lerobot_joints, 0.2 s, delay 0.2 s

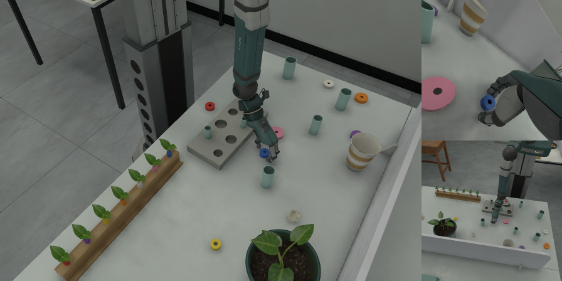R joints 12 99 80 -36 1, 535 -88 15, 0 1 -100, 97 -22 0, 45, tips 15 16 124, 24 77 125, 7 76 125. Torso joints 936. Base. Camera 918 -742 938, -45 46 -76, 72 70 0
{"j1.pos": 12.4, "j2.pos": 99.4, "j3.pos": 80.0, "j4.pos": -36.3, "j5.pos": 0.8, "grip.pos": 47, "thumb_x.pos": 15.1, "thumb_y.pos": 16.4, "thumb_z.pos": 124.2, "index_x.pos": 24.0, "index_y.pos": 77.0, "index_z.pos": 125.4, "middle_x.pos": 6.8, "middle_y.pos": 76.5, "middle_z.pos": 125.2, "t1.pos": 936.4, "forward.pos": 0.0, "left.pos": 0.0, "turn_left.pos": 0.0}

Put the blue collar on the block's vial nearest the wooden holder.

{"j1.pos": 12.4, "j2.pos": 99.4, "j3.pos": 80.1, "j4.pos": -36.3, "j5.pos": 0.8, "grip.pos": 32, "thumb_x.pos": 15.2, "thumb_y.pos": 24.2, "thumb_z.pos": 124.2, "index_x.pos": 24.0, "index_y.pos": 68.6, "index_z.pos": 125.4, "middle_x.pos": 6.8, "middle_y.pos": 68.1, "middle_z.pos": 125.2, "t1.pos": 936.5, "forward.pos": 0.0, "left.pos": 0.0, "turn_left.pos": 0.0}
